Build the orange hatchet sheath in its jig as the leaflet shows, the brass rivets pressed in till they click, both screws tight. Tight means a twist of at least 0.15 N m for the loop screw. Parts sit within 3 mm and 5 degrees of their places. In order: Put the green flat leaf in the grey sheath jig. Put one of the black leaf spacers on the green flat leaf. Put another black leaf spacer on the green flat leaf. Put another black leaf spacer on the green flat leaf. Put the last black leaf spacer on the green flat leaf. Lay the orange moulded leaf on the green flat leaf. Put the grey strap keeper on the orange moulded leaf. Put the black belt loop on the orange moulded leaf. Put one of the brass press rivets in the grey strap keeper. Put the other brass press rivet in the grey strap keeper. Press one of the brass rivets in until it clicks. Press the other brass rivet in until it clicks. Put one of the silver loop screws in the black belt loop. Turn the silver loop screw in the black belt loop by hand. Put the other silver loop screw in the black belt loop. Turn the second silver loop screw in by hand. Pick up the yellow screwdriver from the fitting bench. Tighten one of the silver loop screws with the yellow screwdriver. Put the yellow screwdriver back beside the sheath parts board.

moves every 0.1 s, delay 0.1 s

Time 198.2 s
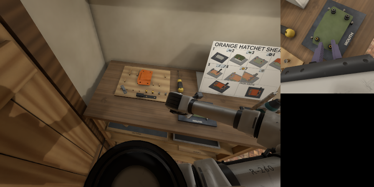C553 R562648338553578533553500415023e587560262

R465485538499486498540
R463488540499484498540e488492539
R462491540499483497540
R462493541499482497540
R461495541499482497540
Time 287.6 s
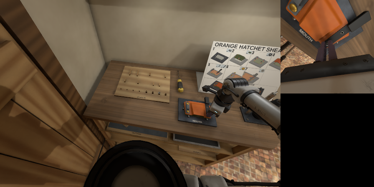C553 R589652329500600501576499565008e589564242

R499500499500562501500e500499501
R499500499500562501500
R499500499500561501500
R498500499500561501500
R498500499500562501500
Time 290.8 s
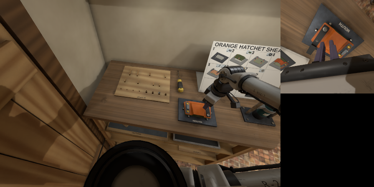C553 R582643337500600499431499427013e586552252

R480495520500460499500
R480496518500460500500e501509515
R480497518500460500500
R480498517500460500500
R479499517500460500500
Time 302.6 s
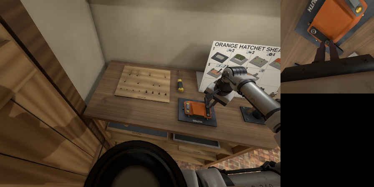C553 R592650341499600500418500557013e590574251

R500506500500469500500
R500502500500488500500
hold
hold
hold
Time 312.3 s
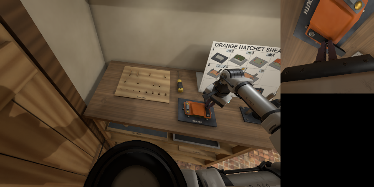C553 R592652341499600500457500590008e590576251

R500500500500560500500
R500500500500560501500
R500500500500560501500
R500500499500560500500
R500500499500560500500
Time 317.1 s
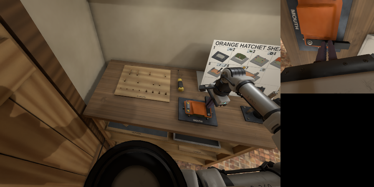C553 R591650341500600500509500600007e590574251

R499500499500560501500
R499500499500560501500
R499500499500560501500e500501499
R499500499500560501500
R499501499500559501500
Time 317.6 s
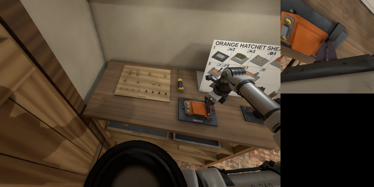C553 R592650341500600501592500540007e590574251

R499501499499556501500
R499500499499550501510
R499500499499531501506
R499500499500512500500
hold
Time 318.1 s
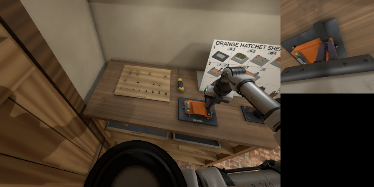C553 R592650341500600500593500464007e589573252

hold
hold
R500500500500496500500
R500497500500480500500
R500493500500461500500e500500498
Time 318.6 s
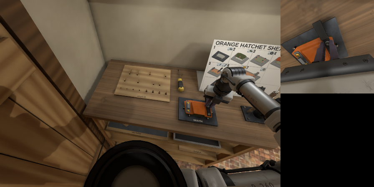C553 R591650341500600500595500468013e589573252

R500492500499448500500e500500498
R500494500499443499500e500500500
R500496500500441499500e500500498
R500499500500440500500e500501499
R500500500500440500500
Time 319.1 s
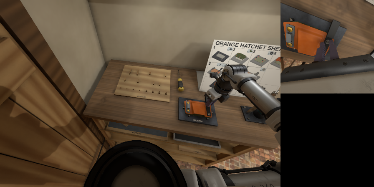C553 R591647341500600500581500558013e590572251

R500500500500440500500
R500500499500440499500
R500500499499440499500
R500500500499440499500
R500501500499440500500
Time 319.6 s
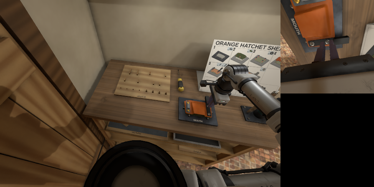C553 R591647341500600500488500599013e590573251

R500503500500440500500
R500505500500441500500
R500507500500444500500
R500508500500450500487
R501505500500469499500
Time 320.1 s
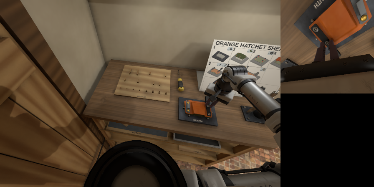C553 R591649341499600500409499541013e590575251

R501502500500488499500
hold
Re501505499
hold
R500500500500503500500
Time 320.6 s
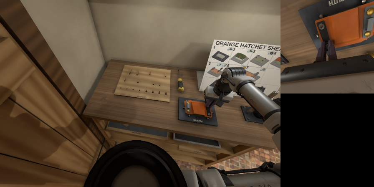C553 R592651341500600500403500524007e590577251

R499500500500520501500
R499500500500539501500
R499500500500552501500
R499500500500557501500
R500500500500559501500
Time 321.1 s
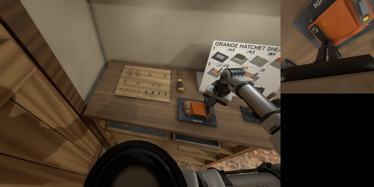C553 R592651341500600500431500572007e590577251

R500500500500560500500
R500500500500560500500
R499500500500560500500
R499500500501560501500
R499500499501560501500
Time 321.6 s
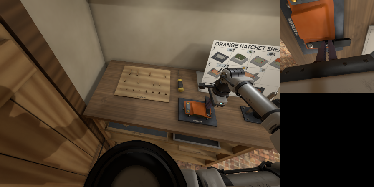C553 R591651341500600500530500596007e590576251

R500500499500560501500e500502499
R500500499500560501500
R499500499500560501500
R499500499500559500500
R499500499499556501500
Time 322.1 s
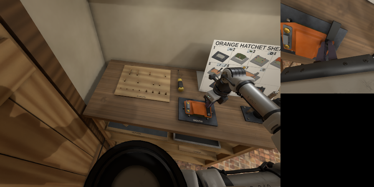C553 R592650341500600501598500520007e590575251

R499500499499550501510
R499500499500531501506
R499500499500512500500
hold
hold
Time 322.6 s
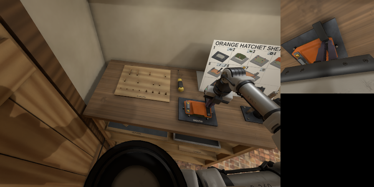C553 R592651341500600500593500463013e590575251

hold
R500500500500497500500
R500497500500480500500e500501499
R500493500499461500500
R500492500499448500500
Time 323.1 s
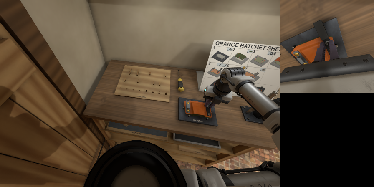C553 R592650341500600500598500481013e590574251

R500493500500442500500
R499496500500440500500
R499498500500440500500
R500500500500440500500
R500501499500440499500e500504497
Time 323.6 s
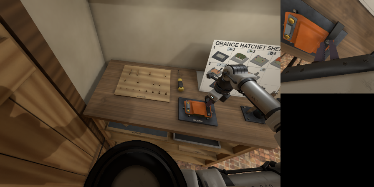C553 R591647341499600500567500574013e590574251

R500501499500440499500
R500500500499440500500
R501499500499441500500
R500501500500441500500
R500503500500440499500
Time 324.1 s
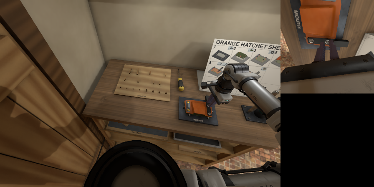C553 R592646341500600500468500595013e590573251

R500505500500440499500
R500507500500444500500
R501508500500451500487
R501505500500469500500
R500502500500487499500
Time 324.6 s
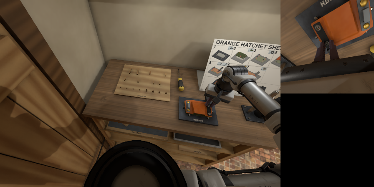C553 R592649341499600500404499528013e590575251

hold
hold
hold
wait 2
R499500500500520501500
R499500500500541501500
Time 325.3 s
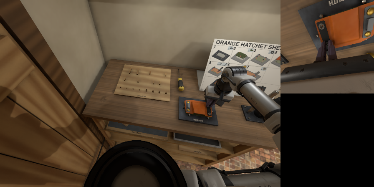C553 R592649341500600500403500525007e590575251

R499500500500554501500
R499500500500557501500
R499500500500559501500
R499500500500560501500
R499500500500560501500
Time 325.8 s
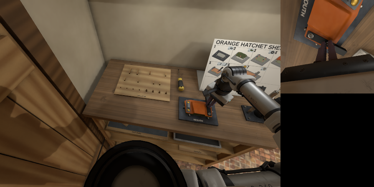C553 R592649341500600500467500594007e590574251

R499500500500560501500e500501499
R499500499500560500500
R499500499500560500500
R499500499500560501500
R499500499501560501500
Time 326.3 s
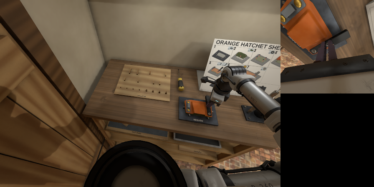C553 R592649341500600500566500575007e590573252

R499500499500560501500
R499500499500559501500e500500499
R499501499500556501500
R499501499500550501510
R499500499499532501506
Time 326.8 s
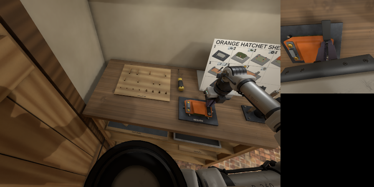C553 R592649341500600501598500482007e589572251

hold
hold
R499500500500496500500
R500497500500480500500
R500494500500461500500
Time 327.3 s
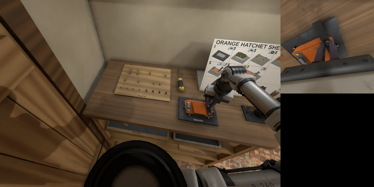C553 R591649341500600500595500467013e589572252

R500492500500448500500
R500493500500442500500
R500496500500440499500
R500498500500440499500
R500500500500440500500e500505498
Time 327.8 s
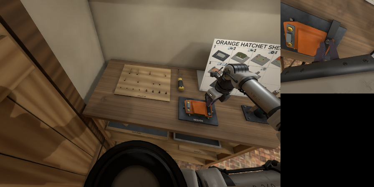C553 R591646341500600500581500559013e589571251

R500500499499440500500
R500501499499440500500
R500499500500441499500
R500500500500441500500
R501500500500440500500
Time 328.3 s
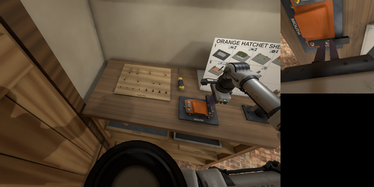C553 R591644341500600500489500599013e590572251

R501503500500440500500
R500506500500441499500
R500508500500444499500
R500508500500450499487
R500505500500469500500
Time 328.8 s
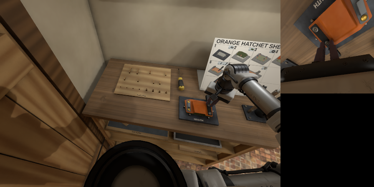C553 R592647341500600500409500541013e590574251

R500502500500487500500
hold
hold
hold
R500500500500504500500
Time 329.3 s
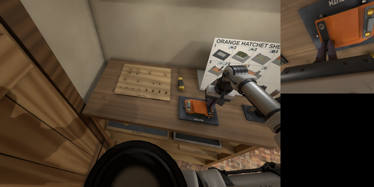C553 R592648341500600500403500523008e590574251

R499500500500521500500
R499500500500539500500
R499500500500552501500e501502500
R499500500500557501500
R500500500500559501500
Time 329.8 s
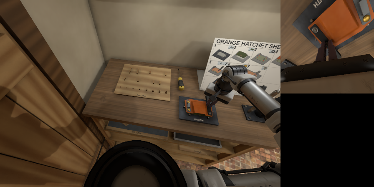C553 R592650341500600500431500572008e590576251

R500501500500560501500
R499500500500560501500
R499500500500560500500
R499500500500560500500
R500500499500560501500
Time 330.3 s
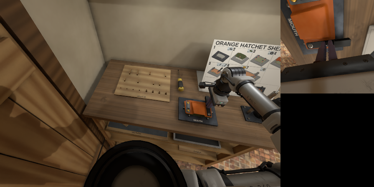C553 R591650341500600500530500596008e590576251

R500500499501560501500
R499500499500560500500
R499500499500560500500
R499500499500559501500e500503500
R499500499500556501500
